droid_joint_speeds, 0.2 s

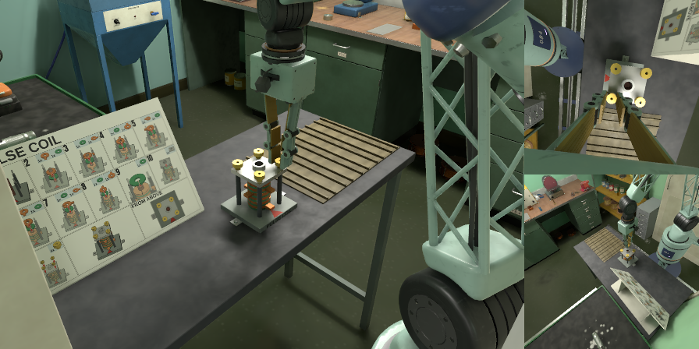R joints 30 13 125 0 42 -109, 492 -271 152, 0 0 -100, 98 -20 0, 24. Torso joints 15. Base. Camera 57 509 693, 44 -71 -55, -85 -53 0

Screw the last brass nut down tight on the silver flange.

[0.01, -0.01, 0.01, 0.00, -0.01, 1.55, 0.92, 0.000, 0.000, 0.000, 0.00]
